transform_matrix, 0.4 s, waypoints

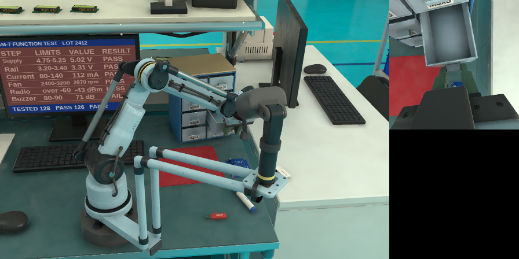R 488 -51 100, 29 44 -85, 83 -56 0, 30. Camera -515 -693 827, 67 53 -52, 63 -78 2
matrix: 0.473 0.831 0.293 0.488 0.702 -0.556 0.444 -0.051 0.532 -0.004 -0.847 0.100; gripper: 0.030

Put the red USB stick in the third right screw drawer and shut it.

matrix: 0.474 0.829 0.297 0.485 0.709 -0.559 0.431 -0.055 0.523 0.006 -0.852 0.100; gripper: 0.049
